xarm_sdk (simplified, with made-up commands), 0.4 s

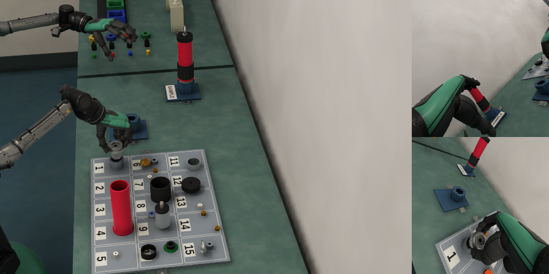R 432 -202 74, 0 -1 -100, 99 14 0, 38, tips 15 19 124, 24 71 125, 6 73 125, -10 42 56, -22 42 51. L 620 165 154, 39 -60 -70, -39 59 -71, 96, tips 15 12 123, 21 -106 124, 4 -106 125, -12 -107 122, -28 -104 102. Base. Camera -124 -1665 1184, 41 71 -58, 86 -50 0
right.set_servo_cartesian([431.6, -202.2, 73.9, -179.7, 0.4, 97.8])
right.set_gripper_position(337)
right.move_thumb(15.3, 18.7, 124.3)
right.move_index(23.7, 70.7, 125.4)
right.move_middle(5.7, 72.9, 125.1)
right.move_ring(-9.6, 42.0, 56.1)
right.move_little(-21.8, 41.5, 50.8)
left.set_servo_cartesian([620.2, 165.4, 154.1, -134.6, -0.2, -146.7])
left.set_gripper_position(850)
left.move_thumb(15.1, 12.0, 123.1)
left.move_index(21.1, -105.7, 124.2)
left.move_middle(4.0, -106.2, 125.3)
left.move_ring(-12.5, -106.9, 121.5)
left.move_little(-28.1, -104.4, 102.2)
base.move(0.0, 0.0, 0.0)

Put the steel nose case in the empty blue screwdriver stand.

right.set_servo_cartesian([431.8, -202.0, 80.9, -179.7, 0.5, 97.8])
right.set_gripper_position(207)
right.move_thumb(17.3, 45.4, 117.3)
right.move_index(22.0, 58.4, 122.5)
right.move_middle(5.4, 60.4, 121.2)
right.move_ring(-9.8, 41.4, 56.5)
right.move_little(-21.5, 41.5, 50.7)
left.set_servo_cartesian([620.1, 165.5, 154.2, -134.6, -0.2, -146.7])
base.move(0.0, 0.1, 0.0)
